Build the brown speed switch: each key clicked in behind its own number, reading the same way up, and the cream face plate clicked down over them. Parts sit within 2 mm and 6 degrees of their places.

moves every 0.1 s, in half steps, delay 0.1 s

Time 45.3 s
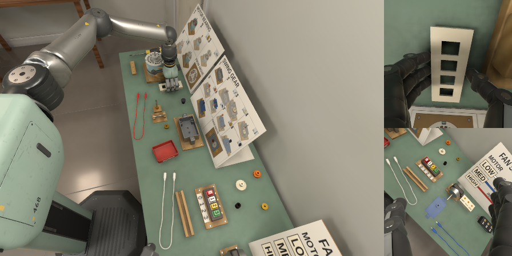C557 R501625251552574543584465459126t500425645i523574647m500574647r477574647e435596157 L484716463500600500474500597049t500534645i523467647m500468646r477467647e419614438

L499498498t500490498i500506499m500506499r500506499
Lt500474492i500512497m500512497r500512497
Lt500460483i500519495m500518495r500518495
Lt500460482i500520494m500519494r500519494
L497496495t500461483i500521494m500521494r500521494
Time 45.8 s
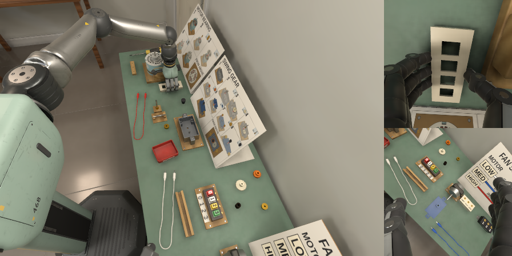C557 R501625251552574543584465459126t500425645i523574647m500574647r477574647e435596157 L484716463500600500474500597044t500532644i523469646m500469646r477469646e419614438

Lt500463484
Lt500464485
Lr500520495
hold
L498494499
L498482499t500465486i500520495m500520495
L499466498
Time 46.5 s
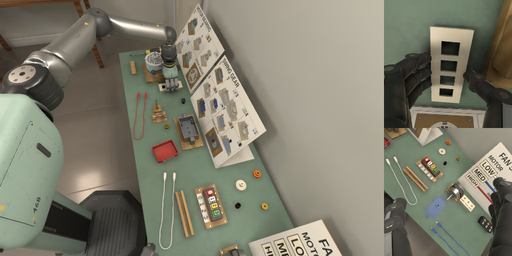C557 R501625251552574543584465459126t500425645i523574647m500574647r477574647e435596157 L483715462500600500474500597044t500532644i523469646m500469646r477469646e419614438

L499440498
L500422494
L505422483500502500500
L508434473499506502500
Re500500500 L511442464499510502500e507472498
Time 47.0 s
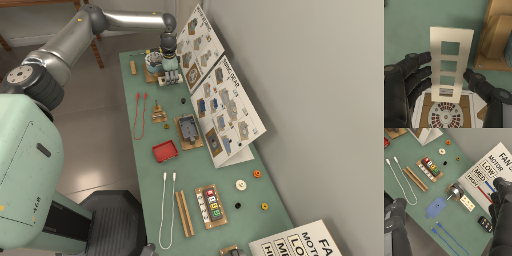C557 R500625251552574543584465459126t500425645i523574647m500574647r477574647e435596157 L484698460501600500475500597044t500532644i523469646m500469646r477469646e415611439

L519450437500516500500e507466496
L526454410500524500500e514460494
L527474400499528502500
L528490396499530502500
L529498394500530500500
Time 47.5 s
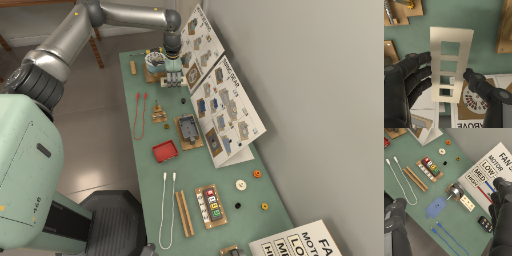C557 R501625251552574543584465459126t500425645i523574647m500574647r477574647e435595157 L490688440500600501495499600044t500532644i523469646m500469646r477469646e420603438

L530498396498530499500
L532498397498530499500e549474481
L530498398498528499500
L531496394498528499500
L531498394498530499500
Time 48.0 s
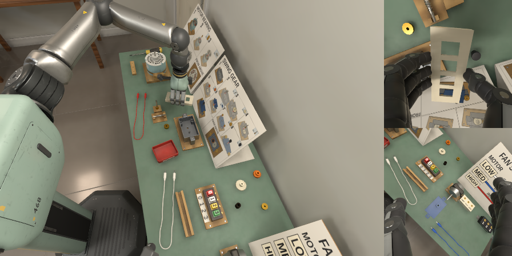C557 R501625251552574543584465459126t500425645i523574647m500574647r477574647e435596157 L499688412500600501522499598044t500532644i523469646m500469646r477469646e433598432

L530498398500530500500
L530498398500530500500
L530498398498528499500e568480453
L532496399498528499500
L532496399498530499500
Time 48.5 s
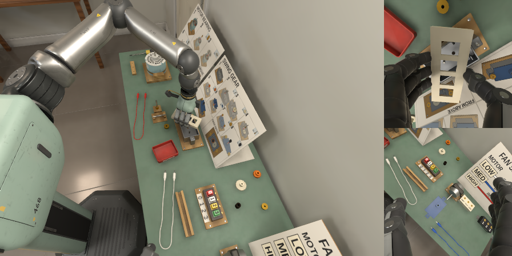C557 R501625251552574543584465459126t500425645i523574647m500574647r477574647e435595157 L508689384500600501548500588044t500532644i523469646m500469646r477469646e451593420

L530498398498530499500
L531498401499528498500
L529498400501528498500e561488426
L530498398500530500500e562490418
L530498398500530500500e556494416
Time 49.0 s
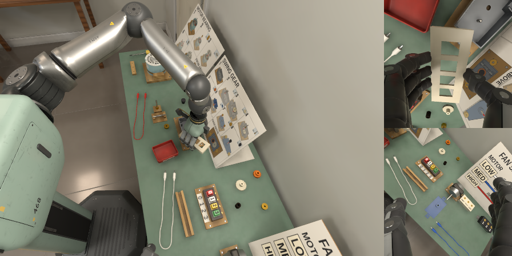C557 R501625251552574543584465459126t500425645i523574647m500574647r477574647e435595157 L516689356500600501570500571044t500532644i523469646m500469646r477469646e468590402

L532498399498530499500e549496417
L531498401498528499500
L531500401499528498500
L530506398499530498500
L530518405500526500500
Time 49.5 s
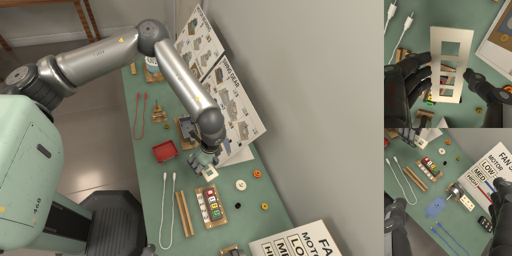C557 R501625251552574543584465459126t500425645i523574647m500574647r477574647e435595157 L525689328500600500587500549044t500532644i523469646m500469646r477469646e479591378

L530530405500524500500
L526540410499522498500
L524542417499520498500
L518534439498514499500
L511522462501508498500
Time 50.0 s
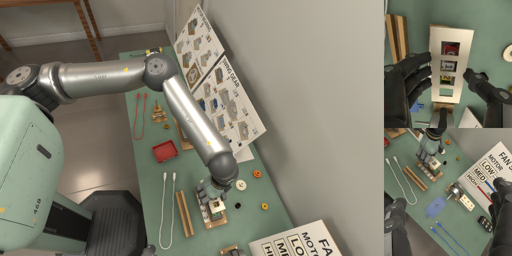C557 R501625250552574543584465459126t500425645i523574647m500574647r477574647e435595157 L532698303499600500596501530044t500532644i523469646m500469646r477469646e485599352

L504508485501504498500
hold
hold
hold
hold
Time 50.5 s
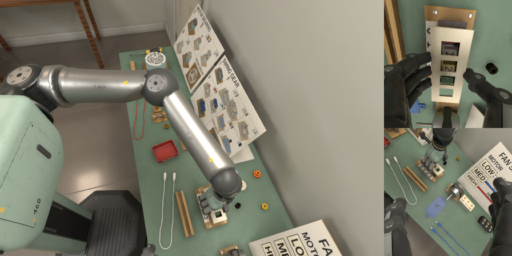C557 R501625251552574543584465459126t500425645i523574647m500574647r477574647e435595157 L534700300500600501596500527044t500532644i523469646m500469646r477469646e485600349

hold
L497498503
hold
hold
L497500503
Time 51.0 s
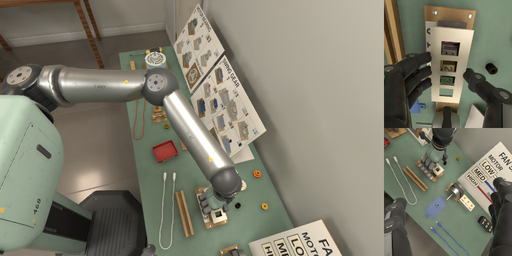C557 R501625251552574543584465459126t500425645i523574647m500574647r477574647e435595157 L534700300500600500596500527044t500532644i523469646m500469646r477469646e485600350

L498504508
L497510512499502502500
L496512513499502504500
L496510513
L497506510499500502500
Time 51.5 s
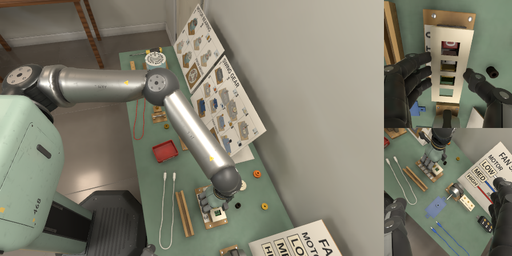C557 R501625251552574543584465459126t500425645i523574647m500574647r477574647e435595157 L533703302498600500596502526044t500532644i523469646m500469646r477469646e485602351

hold
hold
hold
L495504503
L495510503502500501500
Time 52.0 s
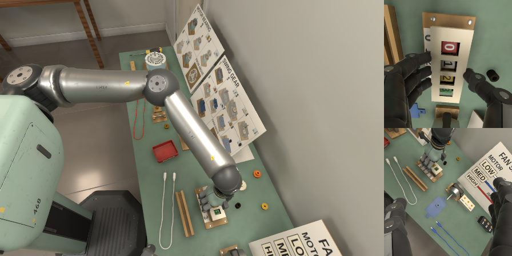C557 R501625251552574543584465459126t500425645i523574647m500574647r477574647e435595157 L533704302497600500596502526044t500532644i523469646m500469646r477469646e485602351

L498514501
L498514501
hold
hold
hold
